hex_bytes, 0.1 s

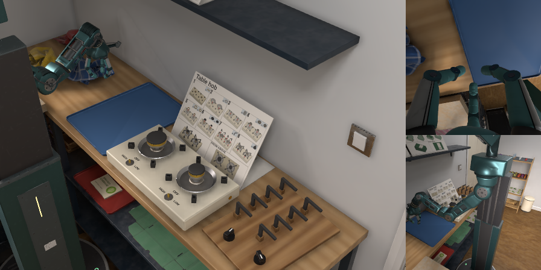R -439 1163 1857, 0 100 0, -7 0 -100, 36, tips 0 -27 152, 23 13 152, -23 13 152. Base. Camera 1343, 0 63 78, 100 0 0

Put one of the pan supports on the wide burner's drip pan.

800800800800800800C048008008008008008008008008007C5800801
